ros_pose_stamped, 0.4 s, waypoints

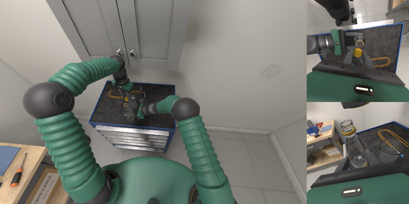R 505 239 105, 9 86 -50, 100 -10 0, 57. L 528 226 247, -1 0 -100, 33 94 0, 30. Base. Camera 106 10 840, 57 6 -82, 11 -99 0
right_pose: {position: {x: 0.5051, y: 0.2393, z: 0.1054}, orientation: {x: -0.641, y: -0.583, z: -0.371, w: 0.334}}
right_gripper: {position: 0.0575}
left_pose: {position: {x: 0.5280, y: 0.2257, z: 0.2465}, orientation: {x: -0.167, y: -0.986, z: 0.002, w: 0.005}}
left_gripper: {position: 0.0305}
base: {forward: 0.0000, left: 0.0000, turn_left: 0.000}

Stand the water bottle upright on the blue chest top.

right_pose: {position: {x: 0.5054, y: 0.2391, z: 0.1057}, orientation: {x: -0.641, y: -0.583, z: -0.371, w: 0.335}}
right_gripper: {position: 0.0521}
left_pose: {position: {x: 0.5156, y: 0.2317, z: 0.2394}, orientation: {x: -0.167, y: -0.986, z: 0.001, w: 0.001}}
left_gripper: {position: 0.0205}
